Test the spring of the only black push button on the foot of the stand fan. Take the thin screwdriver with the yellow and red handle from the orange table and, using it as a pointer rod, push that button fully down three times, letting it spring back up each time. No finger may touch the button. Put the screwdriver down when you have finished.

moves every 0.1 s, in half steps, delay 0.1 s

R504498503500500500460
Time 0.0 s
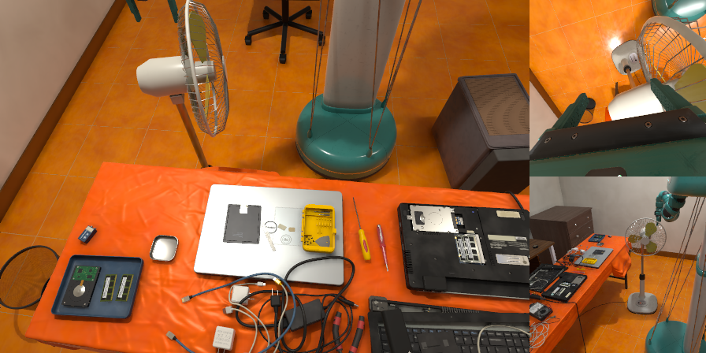C558 R408650484500600500599500488110e454593512

R497496492498500502460
R489488476493502505460e489504488
R478478453488504511500e484508482
R468468435484504514500e484502472
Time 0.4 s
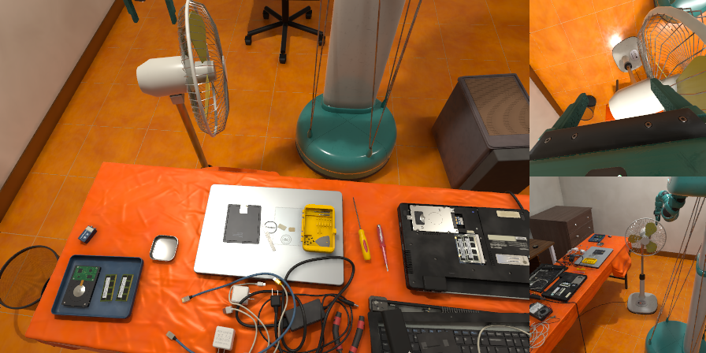C558 R405648479496600496599503486091e453593510

R463460414481504518460
R465454402479504517470
R472452395477506517500
R477452390476506515500
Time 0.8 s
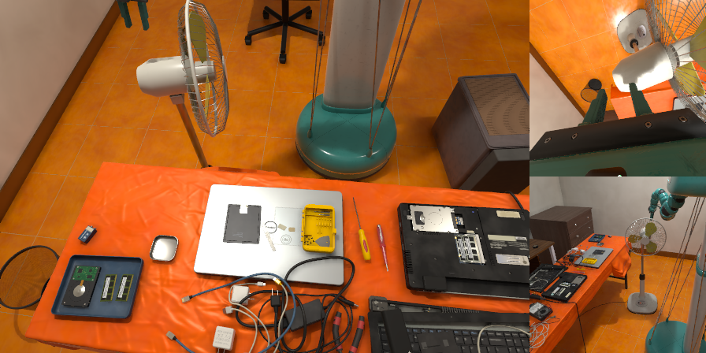C558 R398640459485597483598512482040e451591500

R487454387476504511500
R495458386479504509500
R507464386481504507500
R517466387481504504500
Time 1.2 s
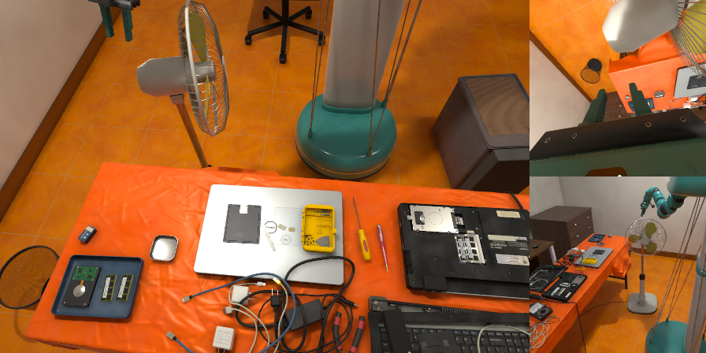C558 R396632435479593469596514477040e452588487

R527470387484502502500
R535478388486500500500
R545486391488500498500
R555492394489500494500
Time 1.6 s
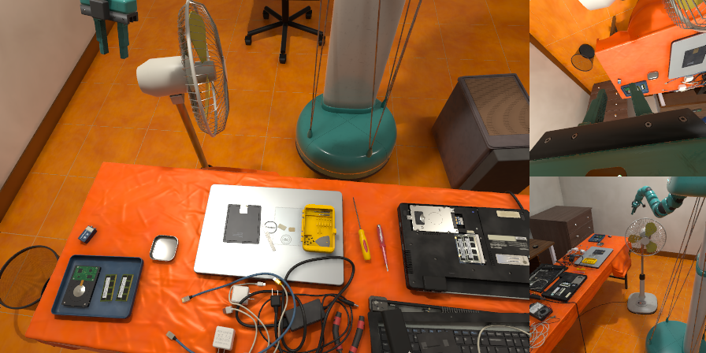C558 R402627412480589460596511475040e456586472

R560494397491500493500
R564496402493498493500
R571500405493498493500
R577504411495498493500
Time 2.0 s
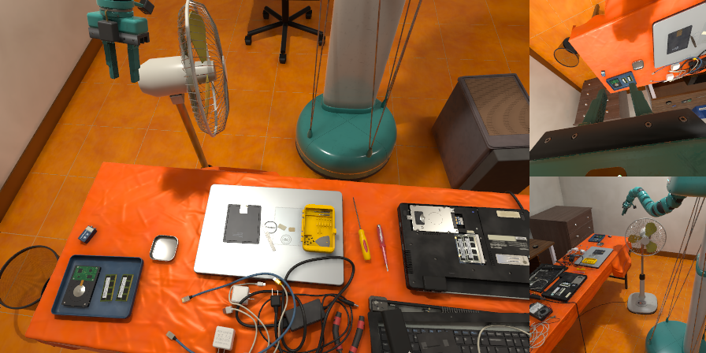C558 R416627390485588455597504475040e463585458

R580506416497498494500
R584506419499496492500
R587506421499496492500
R591504426499496494500
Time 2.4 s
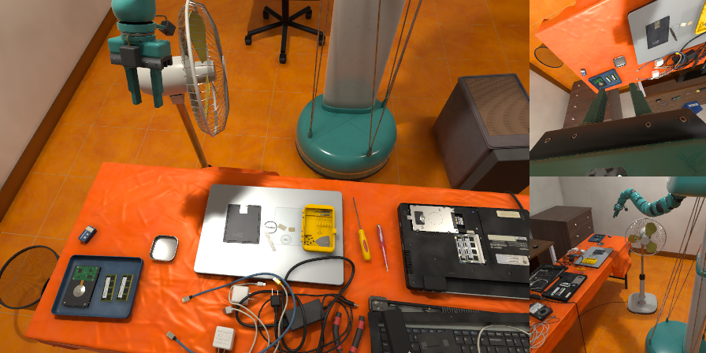C558 R433629373492588454597497477040e472585445

R594506430501496494500
R598506433501494494500
R597504437503494496500
R599502441503494496500
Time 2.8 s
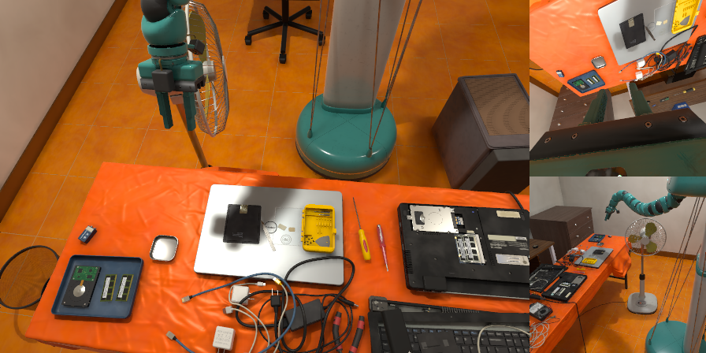C558 R452631358497589455598494481040e483584434

R603498443503494496500
R602494447500494498500
R606490448500492498500
R608490450500492500500
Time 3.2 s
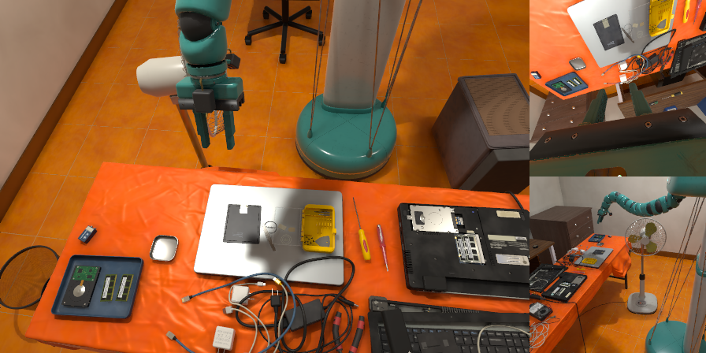C558 R474631346501590456599492486040e496582425

R607486454502492500500
R611484458502492500500
R608478464500492502500
R609476468499492504500
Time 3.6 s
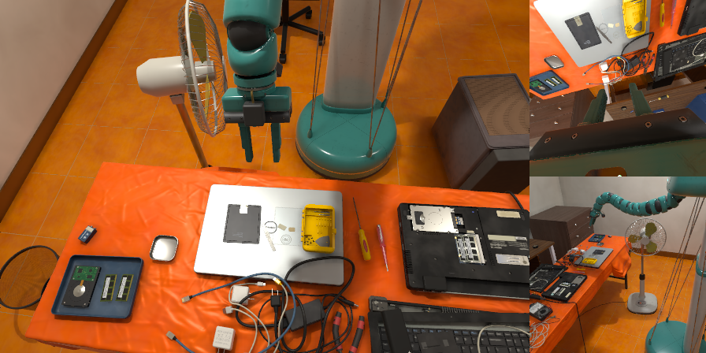C558 R496628337503590456599493491040e510579418

R611470471499492504500
R610466475500490502500
R608460480500490502500
R609456485499490504500
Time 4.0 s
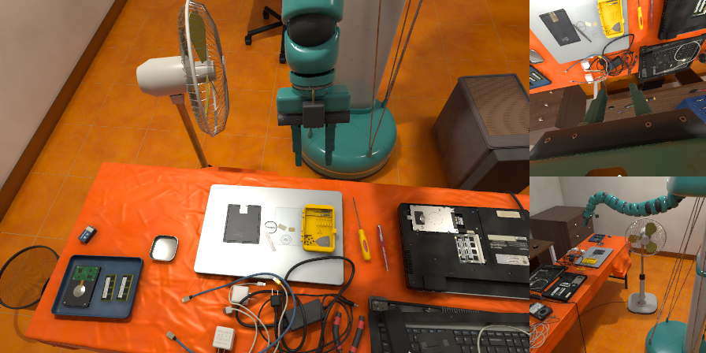C558 R519621332504590457600494498040e525574414

R608454490501490506500
R608452494501490506500
R599452499501492504500
R584456505501492504500
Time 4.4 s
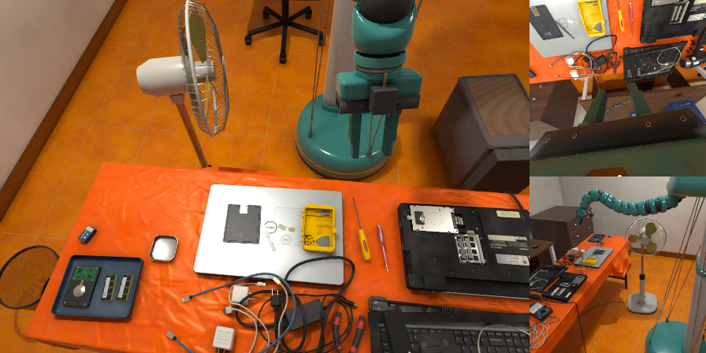C558 R540612330503590457600498505040e540568411

R564462507
R550468507500496502500
R530480504
R514492504500498500500
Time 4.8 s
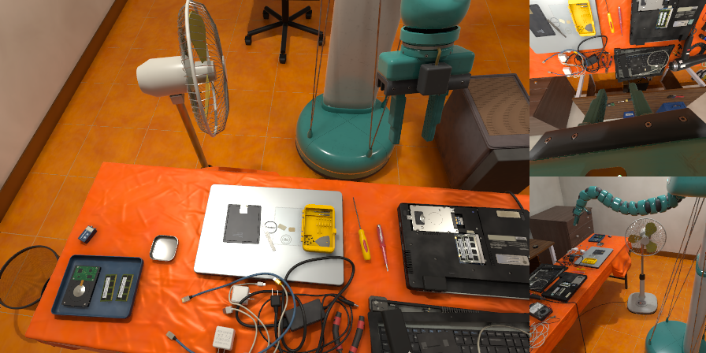C558 R551606331503591458600500508040e547564411

R504498503
hold
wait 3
R503496505
hold
